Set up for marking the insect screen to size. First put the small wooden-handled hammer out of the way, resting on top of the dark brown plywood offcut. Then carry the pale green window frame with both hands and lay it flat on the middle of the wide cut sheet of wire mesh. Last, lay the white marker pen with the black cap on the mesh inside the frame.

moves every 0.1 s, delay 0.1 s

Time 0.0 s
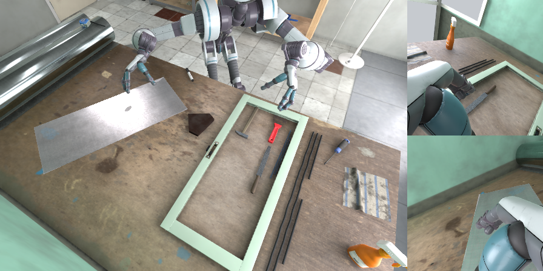C556 R420705469530564429408500461119t521486652i530630654m506630655e399727616 L590695437433568470455495589119t521513652i530370654m506370654e692718537

hold
Li499500500m500502500
Li497500500m500524498
Li494500500m500554482
Li493500499m502567454
Lm503550448
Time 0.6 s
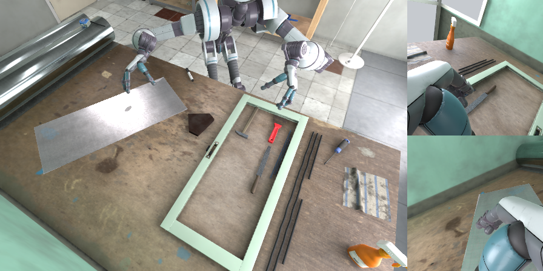C556 R420705469530564429408500461119t521486652i530630654m506630655e399727616 L590695437433568470455495589096t521514652i524372653m506423636e692718537

Lm502523462
Lm501506484
Lm500502492
Li499501500m500500494
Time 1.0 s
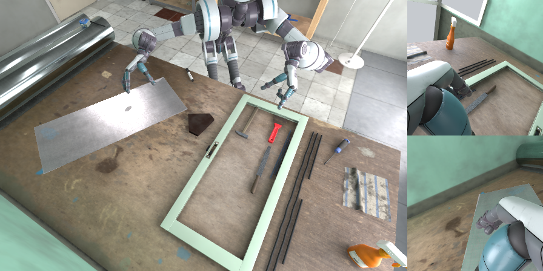C556 R420705469530564429408500461119t521486652i530630654m506630655e399727616 L590695437433568470455495589083t521514652i522375654m508446598e692718537

L497504500500498500500t500497501i499504500
L492511500499494500500t500493501i500507500
L485520499499489499500t500490501i500507499
L480528499498485499500t500489501i500507499
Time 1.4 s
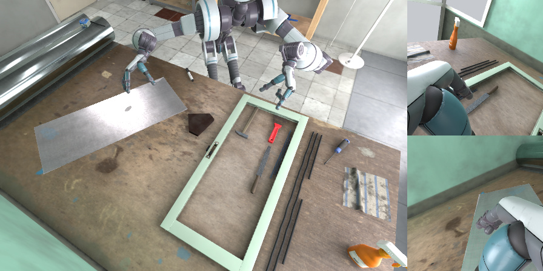C556 R420705469530564429408500461119t521486652i530630654m506630655e399727616 L588699437436568464448496585072t522507653i522384655m508446593e690721535

L476533498498482499500t500490500i500507499
L475536498497481500500t500489500i500508500
L474536498496480500500t500489500i500510500e469517482
L474537498496480501500t500489500i500511500e476500480
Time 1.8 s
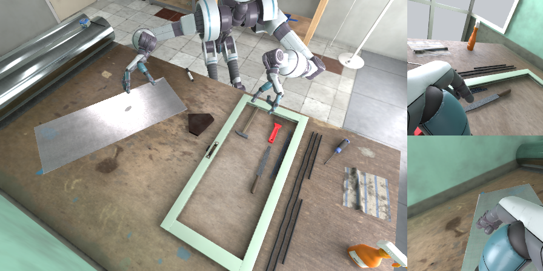C556 R420705469530564429408500461119t521486652i530630654m506630655e399727616 L577714435449565444425499567051t522492653i522395655m508446593e679729530

L474538497496481501500t500489500i500511500e487469474
L475541495497484501500t500490500i500511500e491445469
L480544492498489500500t500490500i501511500e491445472
L483546490t500491500i500505500e489461479
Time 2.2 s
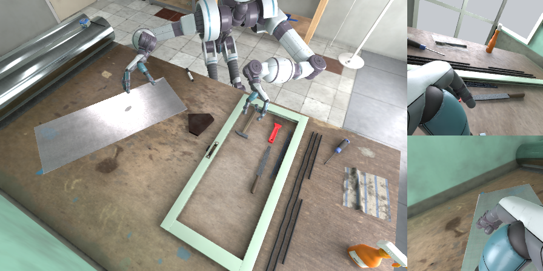C556 R420705469530564429408500461119t521486652i530630654m506630655e399727616 L569729433460561432414501552035t522482653i522407655m508446593e673712519

L489542490501499500500t500491500i501505500e490475486
L493532491t500498499i500505499m500500499e493483491
L497518494t501489498i502516497m500500497e495489495
L498508498t500499500i500501500m501500500e498495498
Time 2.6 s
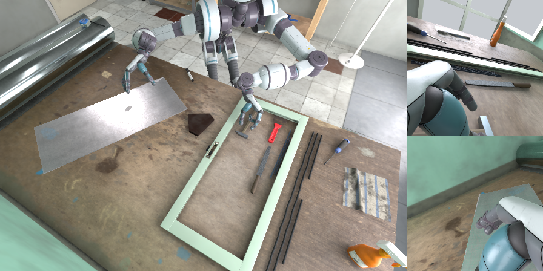C556 R420705469530564429408500461119t521486652i530630654m506630655e399726616 L565743429460562432414500551018t522471652i523419653m508446591e670705515

Lt500499500i500499500m500500501
Lt499502501i499492502
hold
L500501500
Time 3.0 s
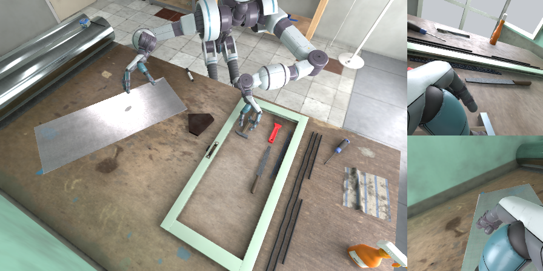C556 R420705469530564429408500461119t521486652i530630654m506630655e399726616 L565743429460562432414500551023t521472653i523412655m508446593e670704514

L500504501e500498499
L500506501e500497499
L500506501e500497499
L500506501e500497499
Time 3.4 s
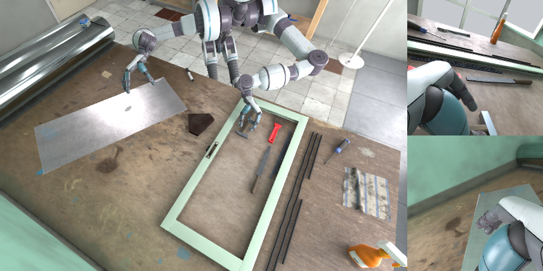C556 R420705469530564429408500461119t521486652i530630654m506630655e399727616 L565745429460562432414500551023t521472653i523412655m508446593e670704514

L500507501e500497499
L500506500e499496499
L500505500e499496499
L500506500e499497499
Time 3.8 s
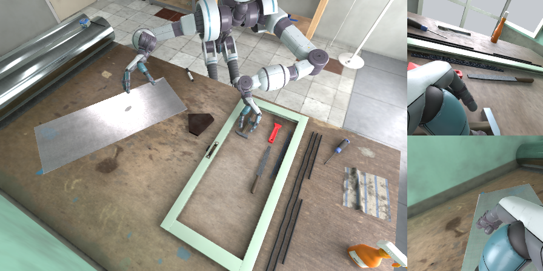C556 R420705469530564429408500461119t521486652i530630654m506630655e399726616 L565748429460562432414500551023t521472653i523412655m508446593e670702514

L500506500e500497499
L500505500e498496498
L500506500e498496498
L500506500e499497499
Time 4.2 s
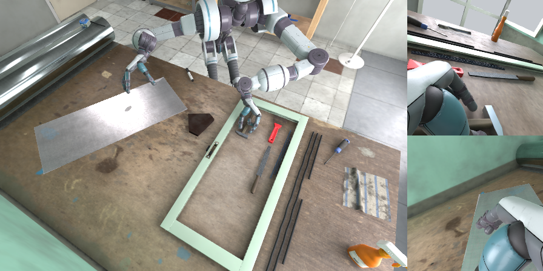C556 R420705469530564429408500461119t521486652i530630654m506630655e399727616 L565750429460562432414500551023t522472653i523412655m508446593e669701513

L500500500
hold
hold
hold
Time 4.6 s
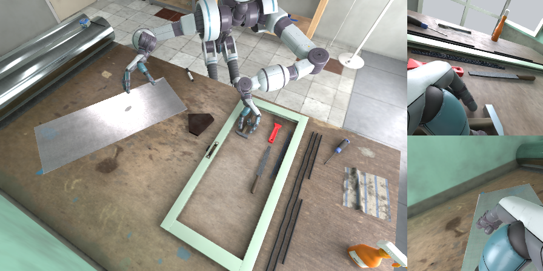C556 R420705469530564429408500461119t521486652i530630654m506630655e399726616 L565750429460562433414500551023t522472653i523412655m508446593e669700513

hold
L500500500t499500500
Lt499498500i500502500
Lt499494500i500506500
L500499500i500506500e499494498
Li500507500e499493498
Lt500496500i501507500
Lt500496500i501507500
